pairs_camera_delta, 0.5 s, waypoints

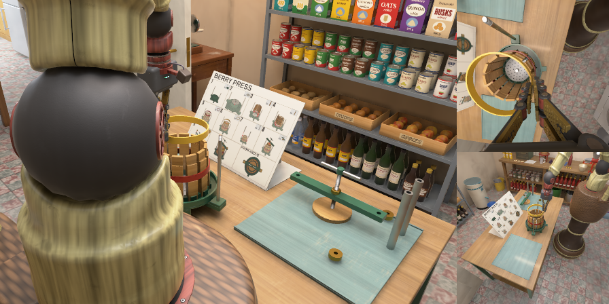R -168 -52 948, -3 86 51, -52 42 -74, 3. Base. Camera 678, 4 -87 -48

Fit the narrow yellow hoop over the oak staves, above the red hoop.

position x=-1 y=+9 z=+6 rotation rx=+0.4 ry=+0.1 rz=+0.0 grip=-3 | base forward=+0 left=+0 turn_left=+0.0
